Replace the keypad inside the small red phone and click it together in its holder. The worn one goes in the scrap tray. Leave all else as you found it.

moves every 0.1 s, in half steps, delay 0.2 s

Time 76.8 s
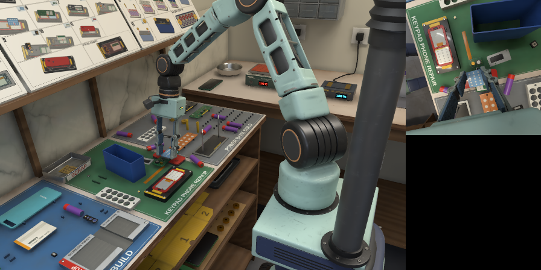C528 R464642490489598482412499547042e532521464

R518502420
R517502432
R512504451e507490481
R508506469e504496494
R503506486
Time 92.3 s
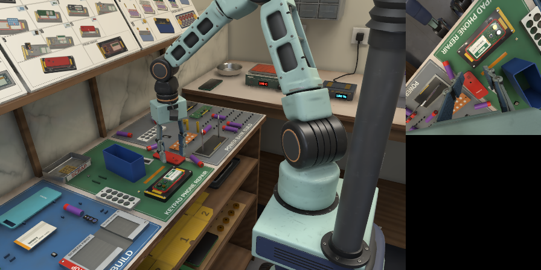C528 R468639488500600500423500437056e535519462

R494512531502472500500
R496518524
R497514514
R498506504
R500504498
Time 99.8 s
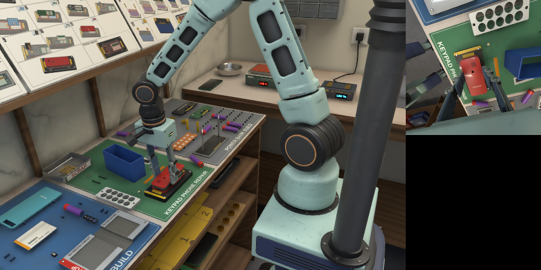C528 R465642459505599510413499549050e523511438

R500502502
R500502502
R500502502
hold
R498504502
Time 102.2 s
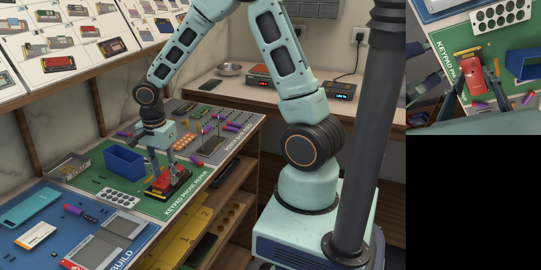C528 R465643459505599510413500549050e522512438

R500502502494500504500
R498502502494500502500
R498502502496500502500
R498500502498500502500
R498500502496500502500
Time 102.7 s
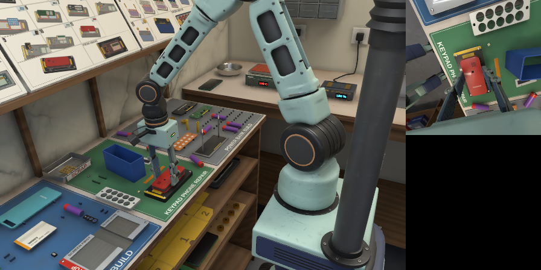C528 R465643460503600505413500549050e524512440

R498502502494500504500
R498502502494500504500
R498502502496502504500
R498500502
hold
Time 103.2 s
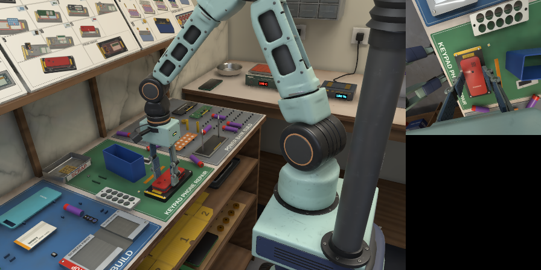C528 R465644460500600501413500548050e525512442

R498500502500500500500
hold
hold
R498500500
R498500498500500500510
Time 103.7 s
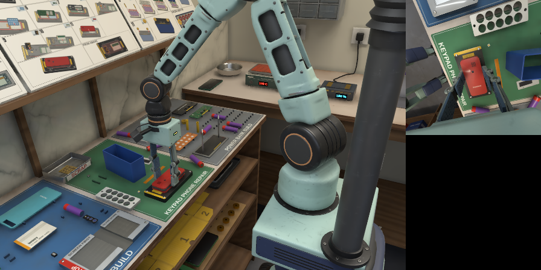C528 R465644460500600500413500549050e525512443

R500500498500500500506
hold
hold
R500500500
R500498500502500500500
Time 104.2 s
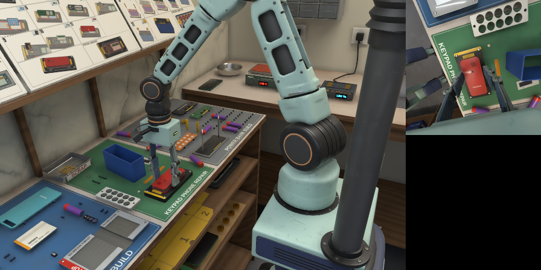C528 R465644460499600500413500549056e525512443

R500494500
R500488500
R500486500
R500490500
R500494500
hold
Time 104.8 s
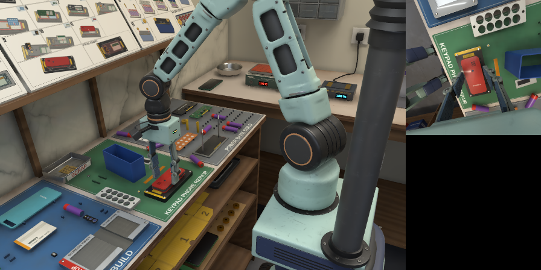C528 R465641460499600501413499549056e527511441

hold
R500500500500500500478
hold
hold
hold
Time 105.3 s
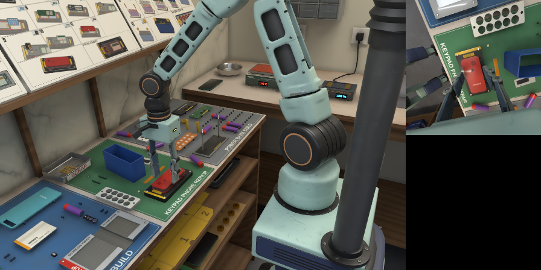C528 R465641460499600500413499549048e527511441

hold
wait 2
R500504500
R500508500
R500510500
R500510500
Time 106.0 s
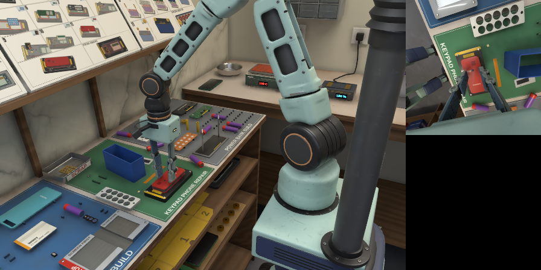C528 R465641460499600500413499549034e526511441

R500516500
R500522500
R500526500
R502530500
hold
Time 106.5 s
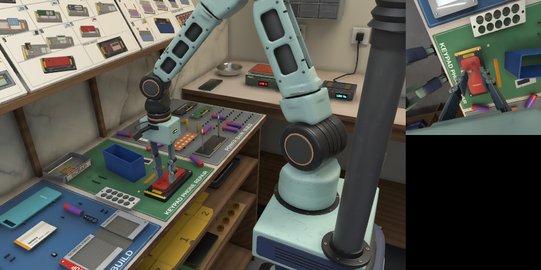C528 R465642460499600501413499549034e526511441

hold
R500522500
R500516500
R500508500
R500500500
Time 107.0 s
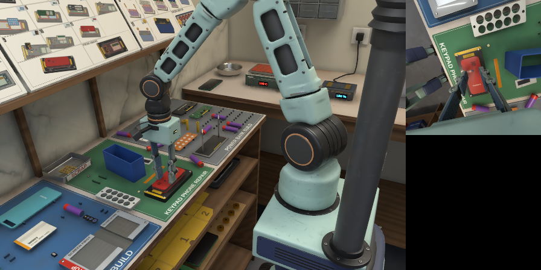C528 R465642460499600501413499549034e526511441

R500492500
R500486500
hold
R500496500
hold
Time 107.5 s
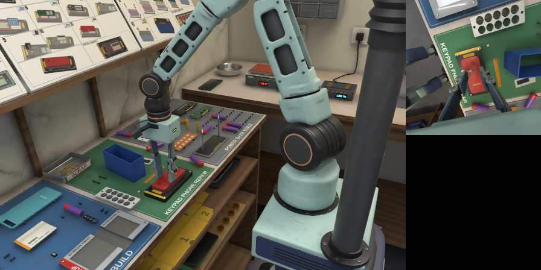C528 R465640460499600501413499549034e527510440

hold
R500482500
R500458500
R508432495
R517416491500498500540
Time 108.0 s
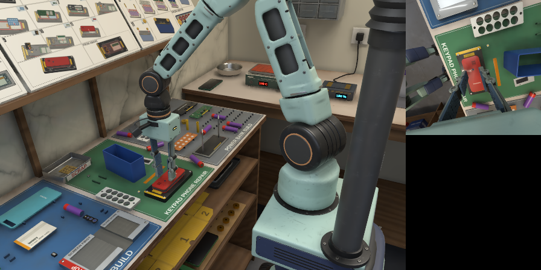C528 R465637460499600500413499549034e529509438

R529412484500498500540
R536422479500500500540
R531444483500500500534
R519468490
R510486495
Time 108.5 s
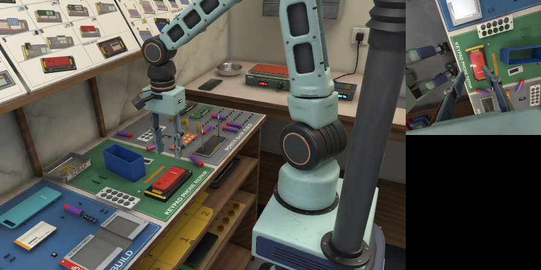C528 R472615456498600501412498548066e544503421

hold
hold
hold
hold
hold
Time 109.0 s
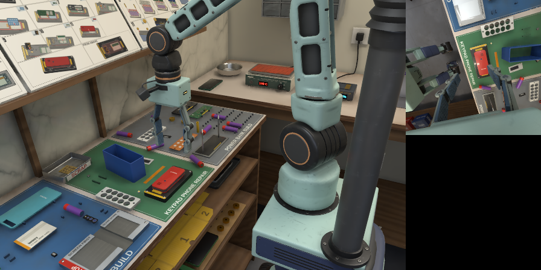C528 R474612455499600501412498548080e545502420

hold
hold
hold
hold
hold
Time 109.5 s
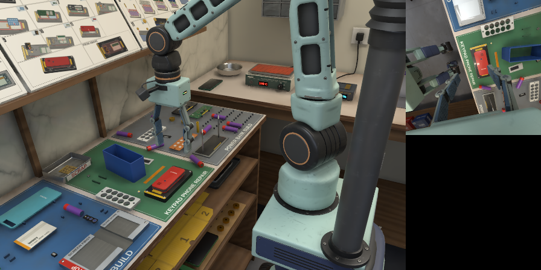C528 R474612455499600501412499548080e545502420

hold
hold
hold
hold
hold
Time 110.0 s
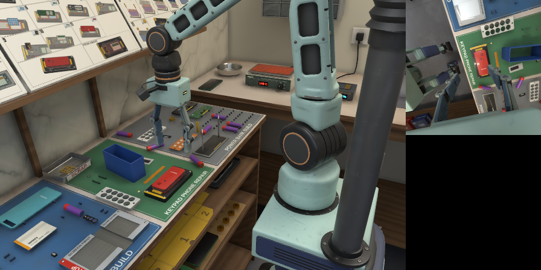C528 R474612455499600501412499548080e545502420

done
